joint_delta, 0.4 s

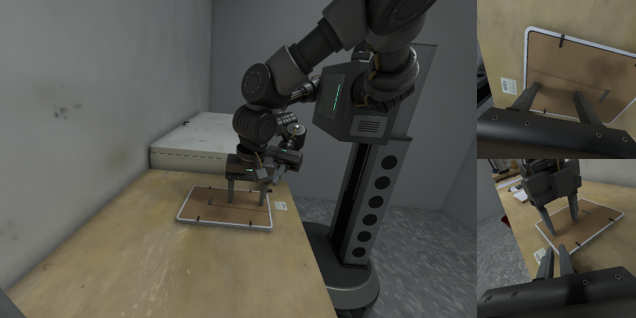R joints 71 -22 -101 88 -18 -50 -84, 377 359 51, 40 78 -47, 89 -46 0, 12. L joints -49 130 15 110 -37 18 49, 449 439 28, 0 -17 -98, 100 0 0, 69. Torso joints 578. Camera 470 936 318, 1 -94 -34, -100 -4 8

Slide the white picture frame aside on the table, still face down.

R488523686675164383671562 L412577548344526591498501
